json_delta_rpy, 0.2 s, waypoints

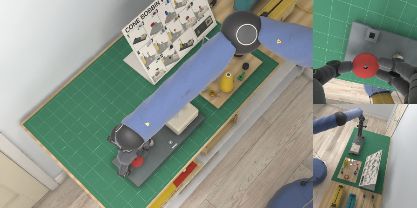R 889 126 934, -4 -2 -100, -23 -97 3, 48, tips 0 -36 161, 15 35 163, -15 35 164. Base. Camera 603 506 2366, 18 -39 -90, -95 -30 -6

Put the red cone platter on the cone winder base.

{"arm": {"position": {"x": 0.1, "y": -0.4, "z": -5.5}, "grip": 0.22, "thumb": {"thumb_x": 0.0, "thumb_y": 2.8, "thumb_z": -1.1}, "index": {"index_x": 0.0, "index_y": -3.0, "index_z": -1.0}, "middle": {"middle_x": 0.0, "middle_y": -2.1, "middle_z": -0.9}}}
